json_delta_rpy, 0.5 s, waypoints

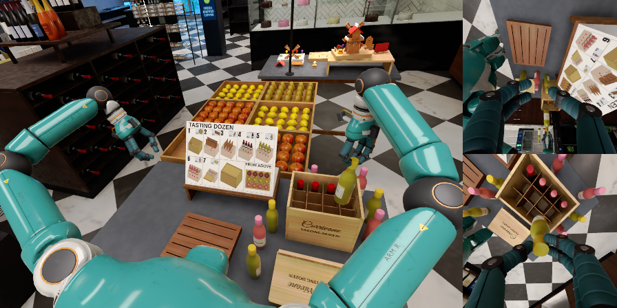R 529 -334 416, -2 -1 -100, 72 -70 -1, 16, tips 0 -17 145, 12 14 146, -12 18 147. L 436 316 426, 1 -49 -87, 100 1 1, 26, tips 0 22 146, 12 -21 147, -12 -21 147. Base. Camera -84 -209 902, 73 31 -61, 31 -94 -11

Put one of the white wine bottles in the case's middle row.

{"right": {"position": {"x": 49.3, "y": 28.2, "z": 0.2}, "rotation": {"roll": -0.6, "pitch": -1.0, "yaw": -0.1}, "grip": 0.01, "thumb": {"thumb_x": 0.0, "thumb_y": 26.6, "thumb_z": -13.8}, "index": {"index_x": 0.0, "index_y": -19.6, "index_z": -9.7}, "middle": {"middle_x": 0.0, "middle_y": -23.8, "middle_z": -10.8}}, "left": {"position": {"x": -0.4, "y": 0.1, "z": 0.1}, "rotation": {"roll": -0.1, "pitch": 0.0, "yaw": 0.0}, "grip": 0.21, "thumb": {"thumb_x": 0.0, "thumb_y": 0.0, "thumb_z": 0.1}, "index": {"index_x": 0.0, "index_y": -0.3, "index_z": 0.1}, "middle": {"middle_x": 0.0, "middle_y": -0.4, "middle_z": 0.1}}, "base": {"forward": -0.1, "left": -0.1, "turn_left": 0.0}}
